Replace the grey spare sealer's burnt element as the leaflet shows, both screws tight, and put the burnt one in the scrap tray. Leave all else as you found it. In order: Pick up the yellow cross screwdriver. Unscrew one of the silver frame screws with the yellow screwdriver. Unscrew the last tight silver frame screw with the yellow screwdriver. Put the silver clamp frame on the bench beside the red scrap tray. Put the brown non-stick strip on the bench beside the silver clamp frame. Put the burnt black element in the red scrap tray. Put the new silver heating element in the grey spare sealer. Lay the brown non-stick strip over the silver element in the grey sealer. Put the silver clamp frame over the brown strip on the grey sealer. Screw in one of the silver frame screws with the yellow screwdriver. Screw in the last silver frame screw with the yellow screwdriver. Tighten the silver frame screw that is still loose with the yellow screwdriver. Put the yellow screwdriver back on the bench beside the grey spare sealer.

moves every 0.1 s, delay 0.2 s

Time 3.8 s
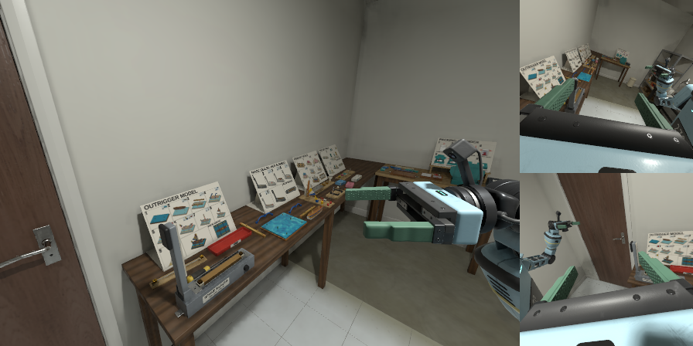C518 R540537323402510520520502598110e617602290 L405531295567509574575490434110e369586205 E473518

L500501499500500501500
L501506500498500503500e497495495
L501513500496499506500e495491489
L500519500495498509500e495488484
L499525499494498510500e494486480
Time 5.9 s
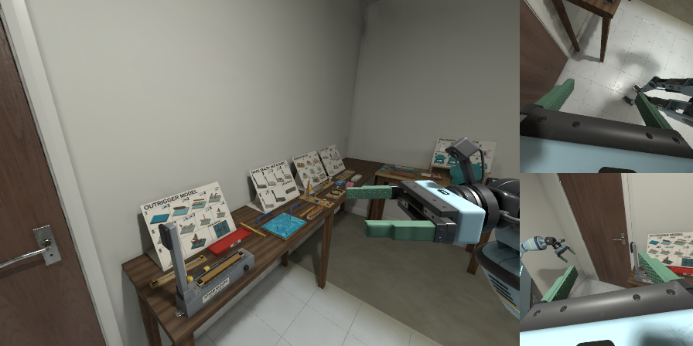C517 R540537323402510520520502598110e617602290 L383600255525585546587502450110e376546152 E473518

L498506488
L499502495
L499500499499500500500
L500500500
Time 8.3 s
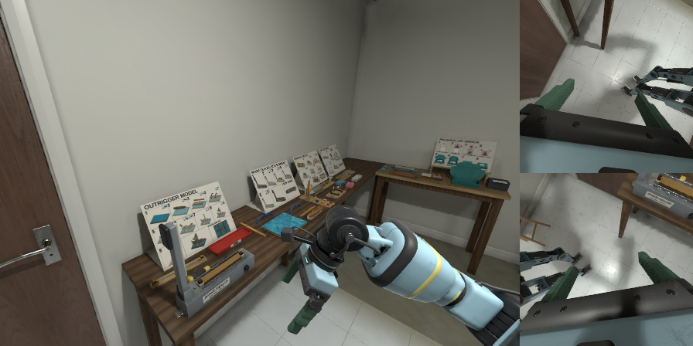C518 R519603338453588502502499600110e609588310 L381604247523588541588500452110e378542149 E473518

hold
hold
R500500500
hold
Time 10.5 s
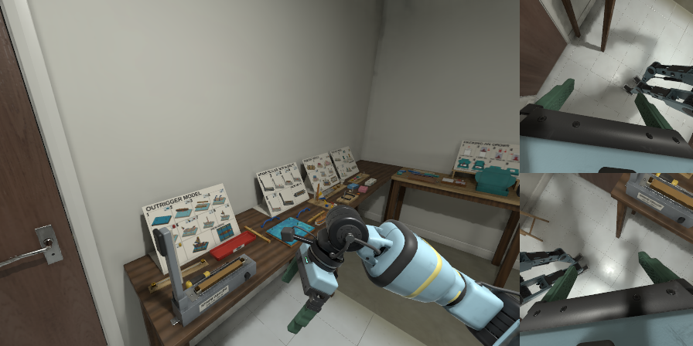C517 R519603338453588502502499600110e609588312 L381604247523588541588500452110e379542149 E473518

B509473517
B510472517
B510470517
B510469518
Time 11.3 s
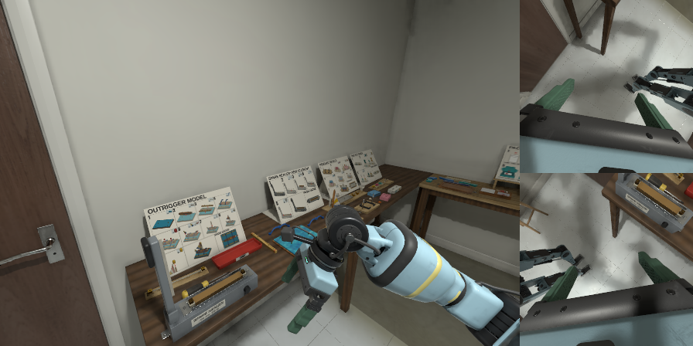C517 R519603338453588502502499600110e609588313 L381604247523588541588500452110e380542149 E473518

B512464522
B512464522
B513463522
B513462523
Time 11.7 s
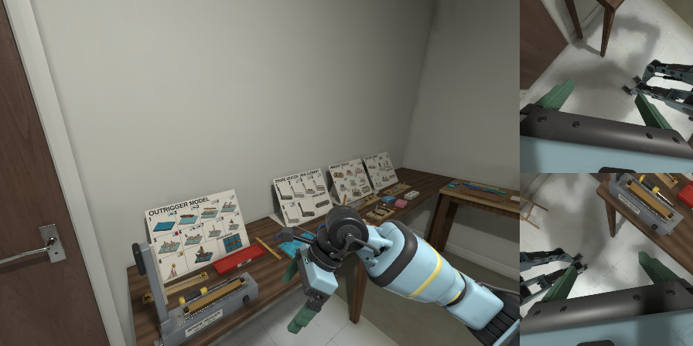C518 R519603338453588502502499600110e609588312 L381604247523588541588500452110e380542149 E473518

B513461523
B513460523
B514460523
B514460524
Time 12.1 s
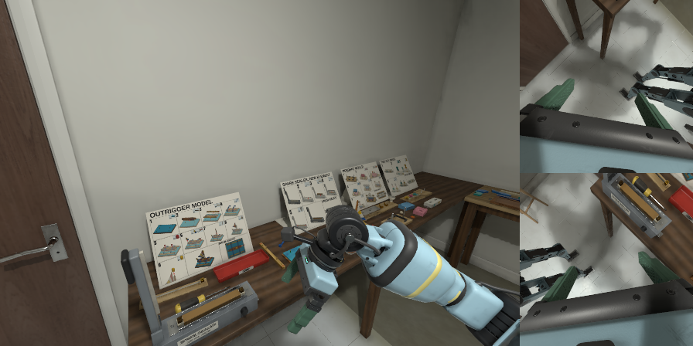C518 R519603338453588502502499600110e610588313 L381604247523588541588500452110e380542149 E473518

B514461524
B514460524
B514460524
B513460524
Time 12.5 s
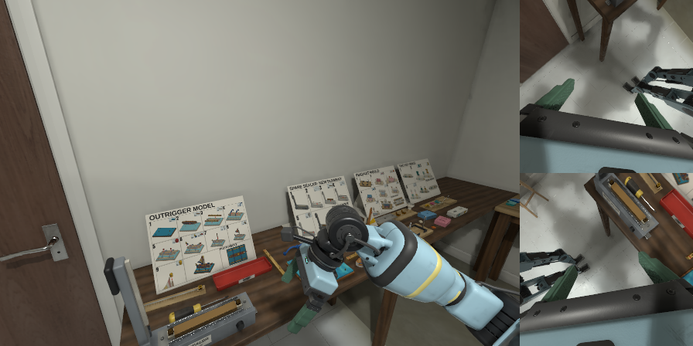C518 R519603338453588502502499600110e610588313 L381604247523588541588500452110e381542149 E473518

B513460524
B513460524
B514460524
B514461523
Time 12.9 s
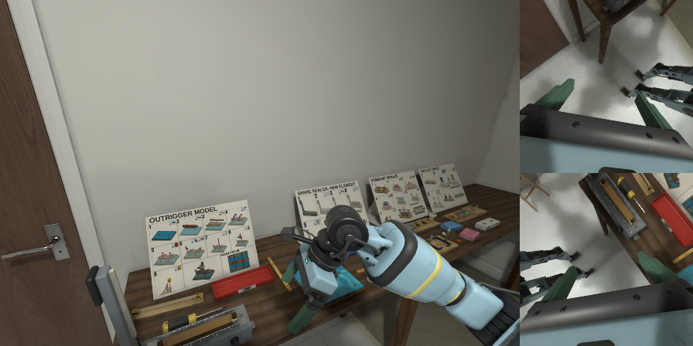C518 R519603338453588502502499600110e610588313 L381604247523588541588500452110e381542149 E473518

B514460523
B513461523
B513462523
B512463523
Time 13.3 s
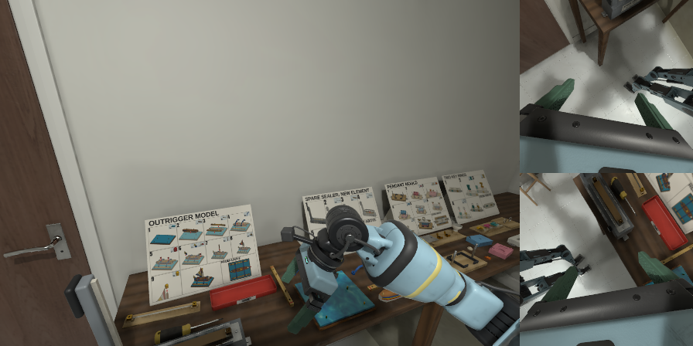C518 R519603338453588502502499600110e610588313 L381604247523588541588500452110e380542149 E473518

B512463522
B512464521
B512465520
B512466520
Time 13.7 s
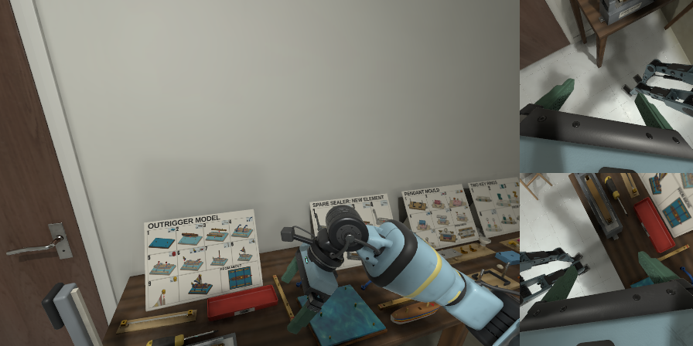C517 R519603338453588502502499600110e610588313 L381604247523588541588500452110e380542149 E473518

B511468520
B511468520
B510469519
B510470517
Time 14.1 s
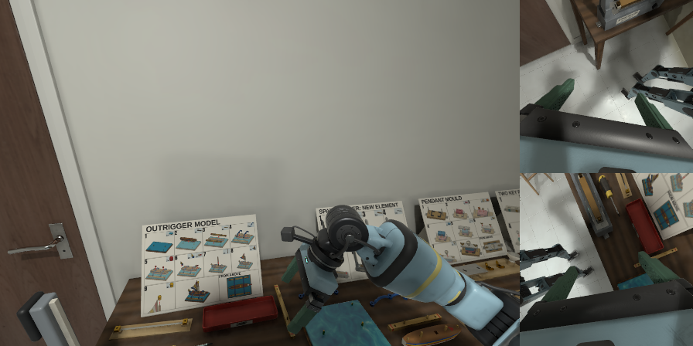C518 R519603338453588502502499600110e609588312 L381604247523588541588500452110e380542149 E473518

B509472516
B509473516
B509474516
B508476515
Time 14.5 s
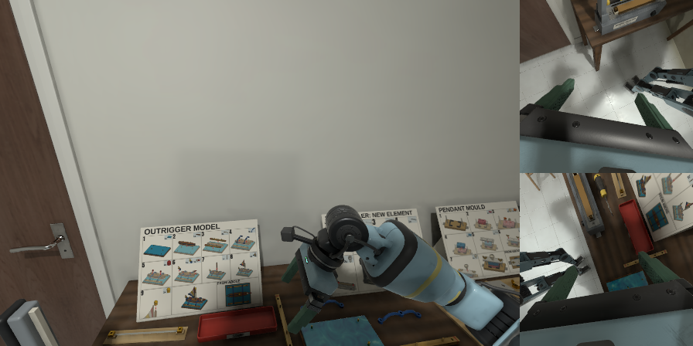C518 R518603338453588502502499600110e609588312 L381604247523588541588500452110e379542149 E473518

B507478513
B507479512
B506480511
B506482511
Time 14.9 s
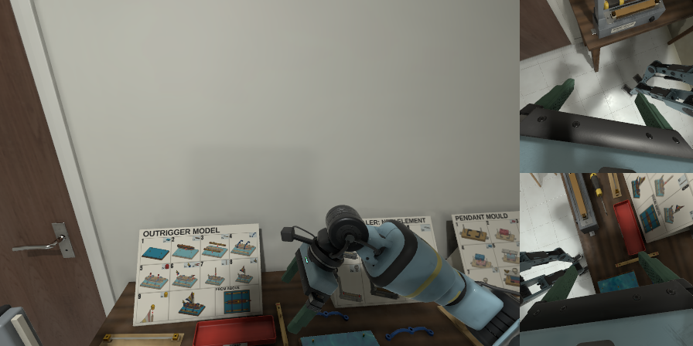C518 R519603338453588502502499600110e609588311 L381604247523588541588500452110e379542149 E473518

B506484510
R500500500 B505486509
B504487507
B503489506
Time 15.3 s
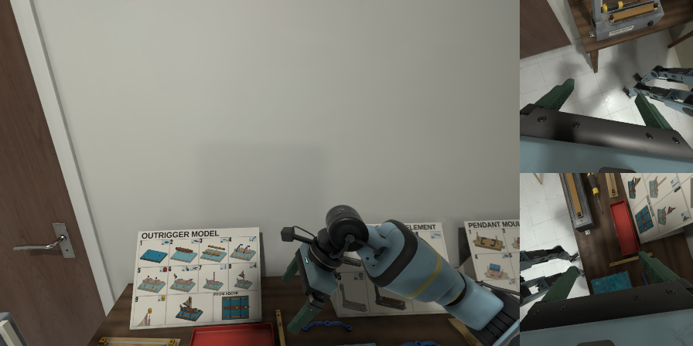C518 R519603338453588502502499600110e609588311 L381604247523588541588500452110e379542149 E473518

B503491506
B502493505
B502494503
B501496502
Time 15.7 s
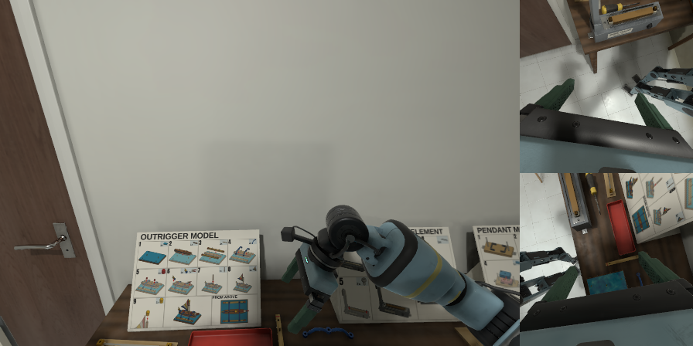C518 R519603338453588502502499600110e609588311 L381604247523588541588500452110e378542149 E473518

hold
hold
hold
hold
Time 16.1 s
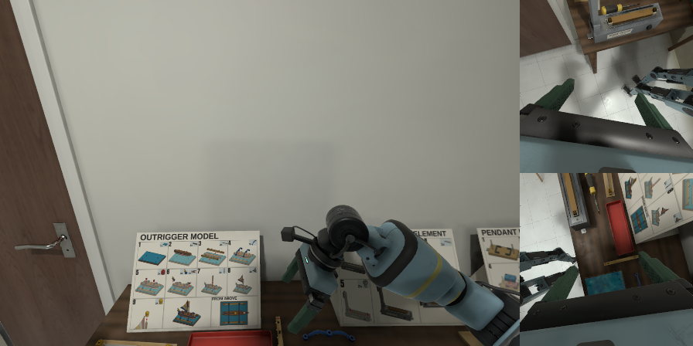C518 R519603338453588502502499600110e609588310 L381604247523588541588500452110e378542148 E473518

hold
hold
E506509
E523532
